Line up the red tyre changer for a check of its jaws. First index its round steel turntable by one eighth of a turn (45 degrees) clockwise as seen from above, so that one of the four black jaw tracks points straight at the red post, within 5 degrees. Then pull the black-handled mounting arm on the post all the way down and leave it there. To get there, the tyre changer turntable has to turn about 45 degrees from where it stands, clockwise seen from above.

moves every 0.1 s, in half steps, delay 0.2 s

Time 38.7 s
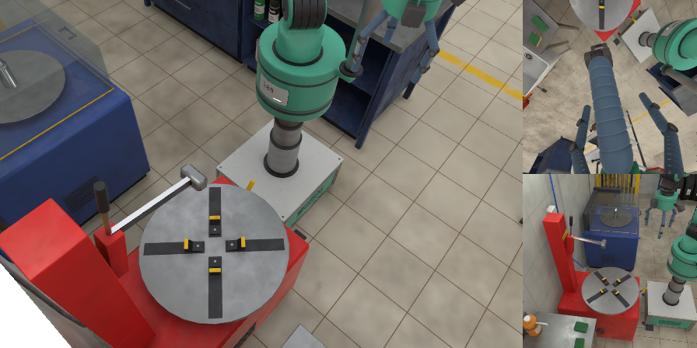C557 R574645419500600500425500566128e555583545

hold
R497508500
R491522501
R479546505
R466572508
R457588509
R453592510500502500460
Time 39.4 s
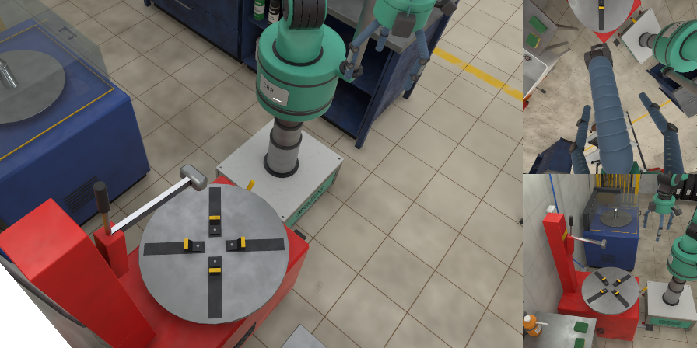C557 R571653420500600500425500566128e554583546

R449592515500502500460
R446592517498502501460
R443590517498502501460
R444588518501502502460
R441586518501502502460
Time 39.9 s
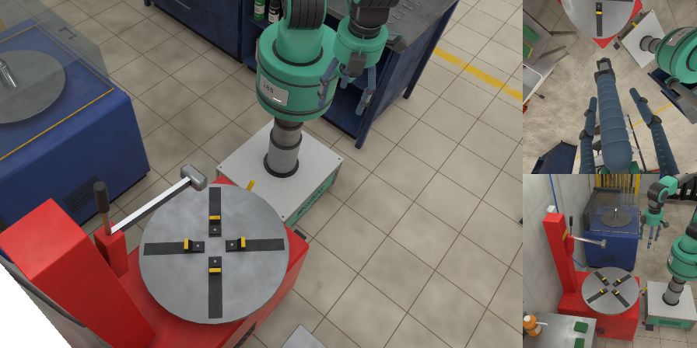C557 R557679424501600500426500567088e552585549

R440588519498504501460
R441586521498504501460
R439586522500502503460
R438586520500502503460
R438584520498502501460
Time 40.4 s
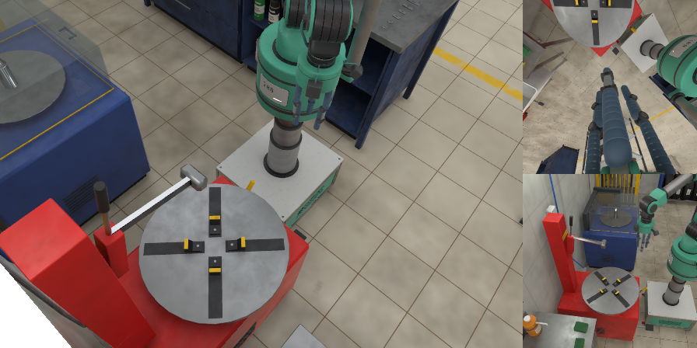C557 R541703429501600500428500569048e550587549

R438582520498502501460
R437584519501504502500
R437584522
R435584520500502503500
R435584520498502501500
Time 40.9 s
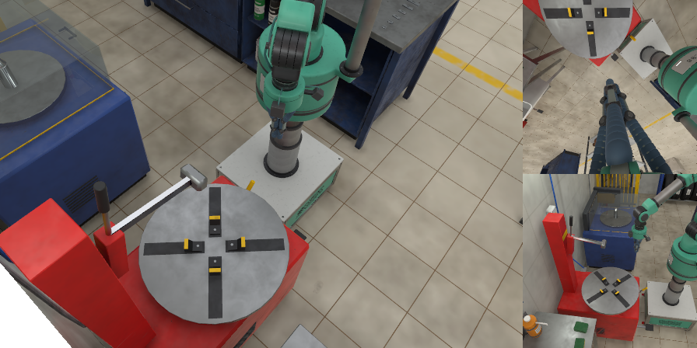C557 R523727435501600501429500571002e546590544

R437586519498504501500
R436586517
R437584516500502503500
R437586516500502503500
R438588513500502503500
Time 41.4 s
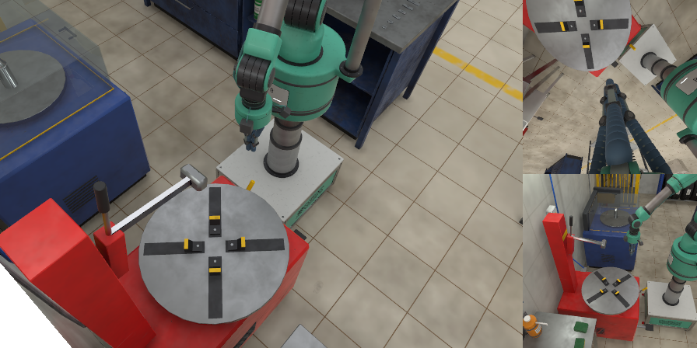C557 R506751440501600500431501573002e539595534

R439588512500504503500
R441590511
R441590508
R445590506498502501500
R445594503498504501500
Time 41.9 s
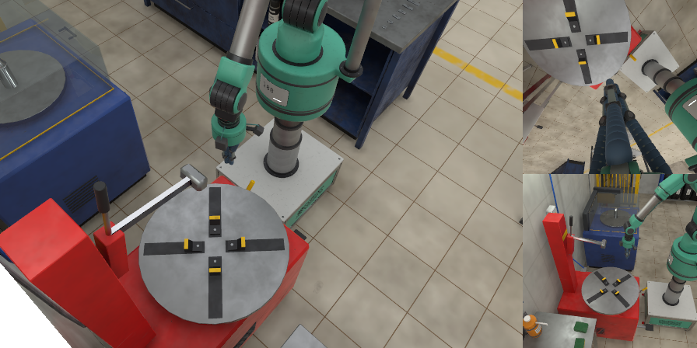C557 R489775444501600501433500574002e528604520

R447596499
R452596495498502504500
R454598491
R459600488500502503500
R464600482
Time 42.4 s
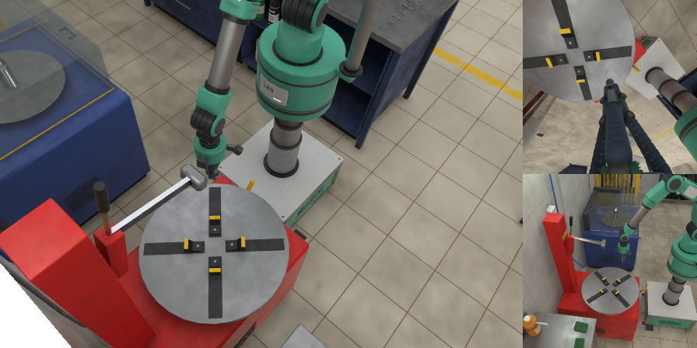C557 R475802444501600501435500576002e513619505

R472600476
R477602472
R485596469
R491584467
R496562471
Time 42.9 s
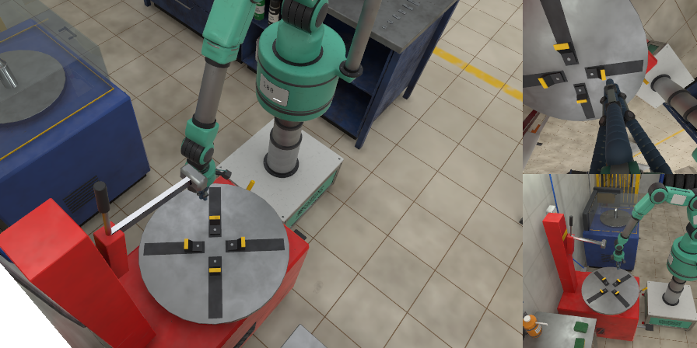C557 R467830439501600502435499576002e500641490

R499538478
R501518487
R502506496
hold
hold
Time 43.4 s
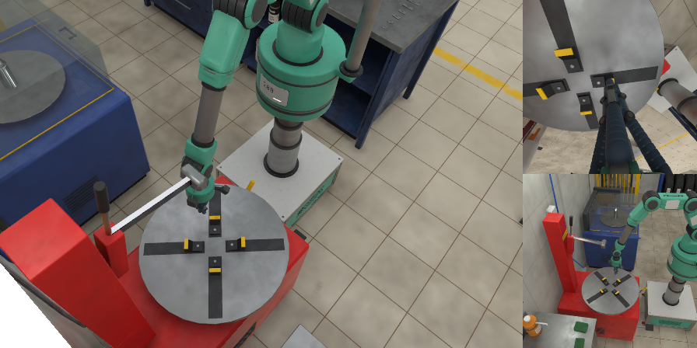C557 R466842434500600501435499576002e496654482

R500502500
R499516498
R499532498
R498550501500502500500
R498564501
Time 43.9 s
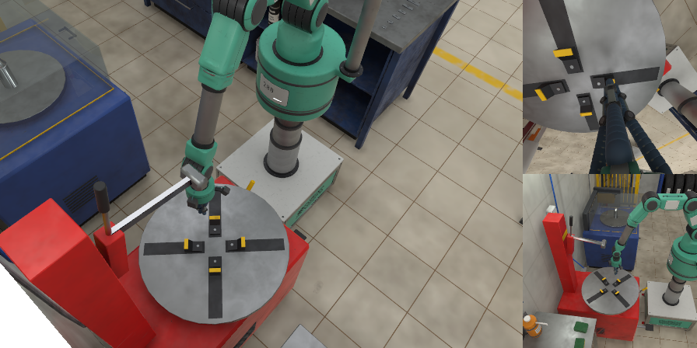C557 R466845434500600501435499576002e496655481

R498572501
R497570500
R500552500
R500534500
R501516502498502501500
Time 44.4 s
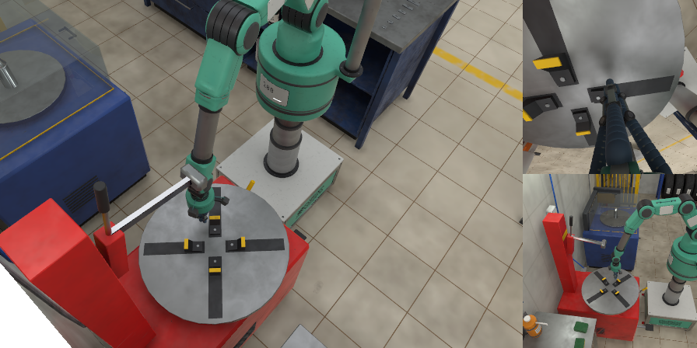C557 R465862434500600501436499577002e492669475

R503504500
R507498502500506500500
R508498504500510500500
R511498505500514500500
R515498507500518500500
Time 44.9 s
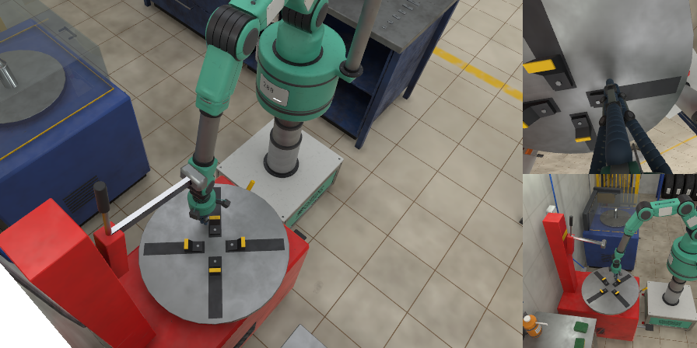C557 R467866434500600501439499579002e492673474

R518500507500520500500
R523500508499524498500
R535500511500528497500
R548500512502532499500
R557500510503536498500
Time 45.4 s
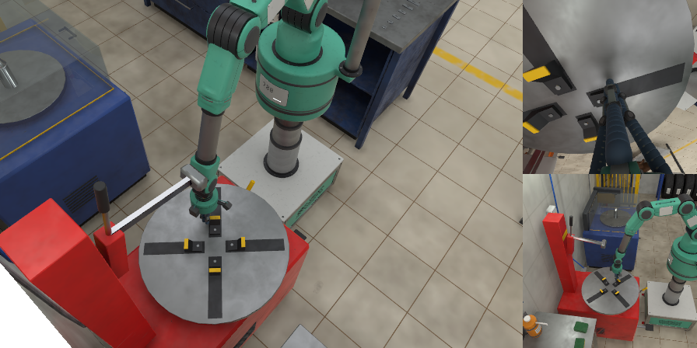C557 R468865435499600499454501589002e493672475

R560500508502538496500
R557500503500536497500
R552500499502536499500
R545500497502534499500
R540500493502532499500
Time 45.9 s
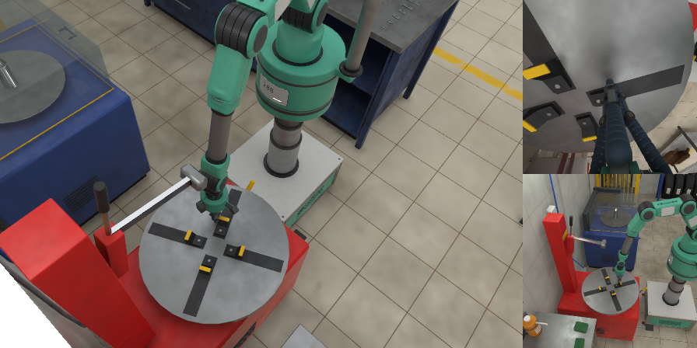C557 R478865437500600499485501599002e498670473

R534500492500530500500
R533500491500528500500
R530500490500524500500
R527500490500520500500
R523500491499516498500
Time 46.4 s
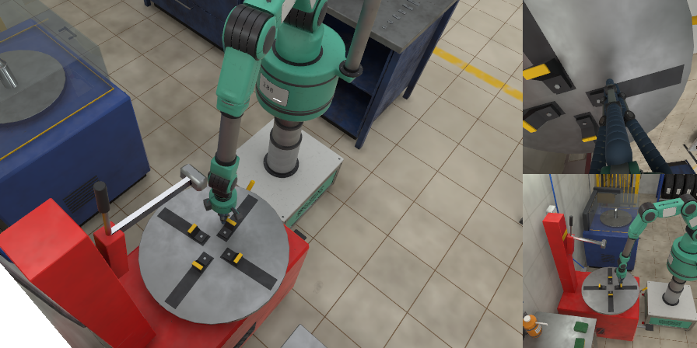C557 R486865436499600500513500599002e503670471

R519500491499512498500
R514500492500508500500
R512500493
hold
hold
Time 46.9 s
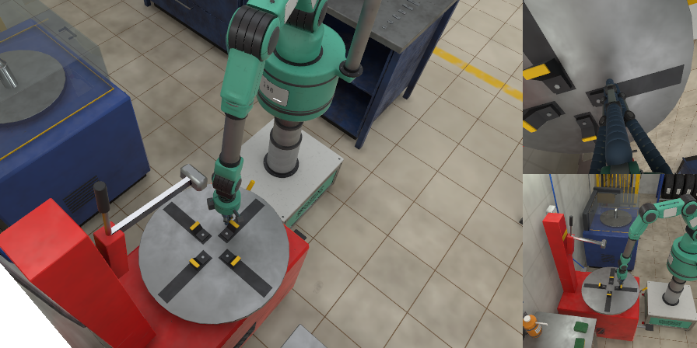C557 R489865435499600500524500597002e505670470

R506488495
R502474499
R494446502
R479420505
R468410506
R458406503498500497500
